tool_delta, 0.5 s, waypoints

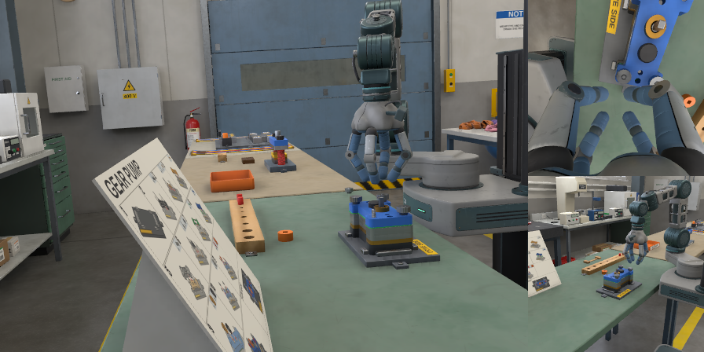R 240 192 1133, 0 100 0, -89 0 47, 38, tips 0 -28 158, 29 0 157, 0 29 157, -29 0 157. Base. Camera 1177, -1 16 99, 100 6 0

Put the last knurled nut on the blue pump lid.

R373563516500500437501t500501500i500500500m500500500r500500500 B500500500
